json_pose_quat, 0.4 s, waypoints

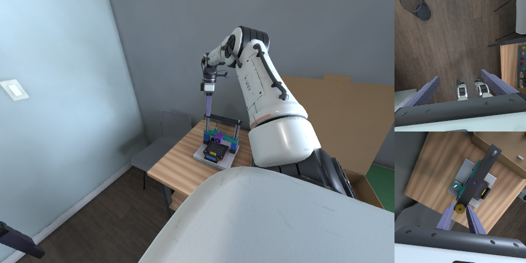R 396 -695 261, 0 0 -100, -39 92 0, 38. L 479 95 192, 0 0 -100, 0 -100 0, 128. Base. Head -60 34. Camera 114 -77 591, 41 -72 -57, -87 -50 0
{"right": {"position": [0.396, -0.695, 0.261], "rotation": [0.001, -0.199, 0.980, -0.001], "gripper": 0.038}, "left": {"position": [0.479, 0.095, 0.192], "rotation": [0.000, 1.000, 0.000, 0.000], "gripper": 0.128}, "base": [0.000, 0.000, 0.000], "head": [-1.051, 0.601]}

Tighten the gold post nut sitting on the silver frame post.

{"right": {"position": [0.396, -0.694, 0.262], "rotation": [-0.002, -0.590, 0.808, -0.002]}, "left": {"position": [0.480, 0.095, 0.192]}, "head": [-1.049, 0.601]}
